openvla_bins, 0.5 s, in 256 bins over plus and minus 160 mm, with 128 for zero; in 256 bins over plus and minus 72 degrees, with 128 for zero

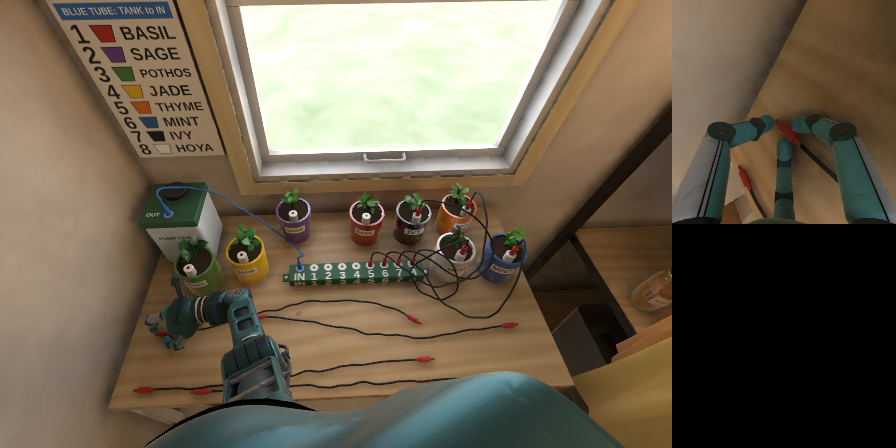R -433 272 825, -70 49 52, 71 40 58, 24, tips 0 -22 152, 17 10 151, -17 10 151. Base. Head -40 52. Camera 834, 0 -62 -78

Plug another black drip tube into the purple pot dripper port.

128 128 128 128 128 128 23 128 135 128 122 124 128 134 125 128 128 128 128 128 128
